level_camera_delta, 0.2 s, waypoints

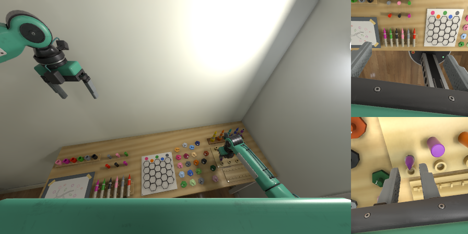R 333 833 348, 0 100 0, 98 0 17, 30. L -366 302 369, 0 100 0, 100 0 0, 110. Base. Head 0 49. Camera 902, 0 76 65, 100 0 0

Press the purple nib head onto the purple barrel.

R500526501500500500500 L500500500500500500500 B500500500
